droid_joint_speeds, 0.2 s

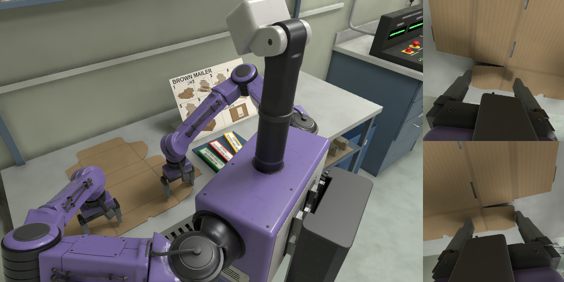R joints 103 35 58 114 -68 -76 117, 422 -108 31, 0 -1 -100, -34 -94 1, 94. L joints 99 37 63 95 -62 -80 58, 521 165 33, 1 1 -100, -34 -94 -1, 94. Torso joints 788. Base. Camera -123 469 856, 45 -65 -61, -83 -56 -1

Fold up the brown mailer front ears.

[0.08, 0.42, 0.17, 0.27, -0.13, 0.33, -0.22, 0.00, -0.01, 0.22, 0.26, -0.05, 0.54, -0.05, -0.38, 0.00, -0.004, 0.000, 0.000, 0.00]
